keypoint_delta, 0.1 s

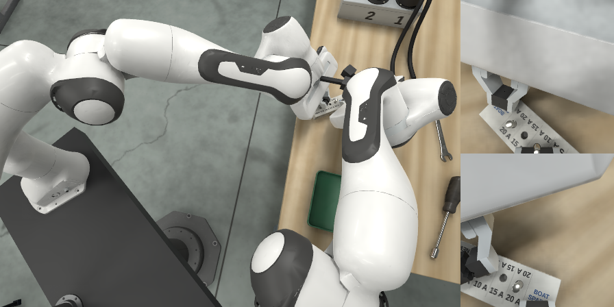R 287 719 385, -37 82 44, 76 -1 65, 0. L 223 708 384, 56 77 -32, -49 0 -87, 5. Camera 756, -8 95 30, 100 8 0

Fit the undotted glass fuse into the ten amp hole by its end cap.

R500505500496500496503500502 L500505500500500500500500500
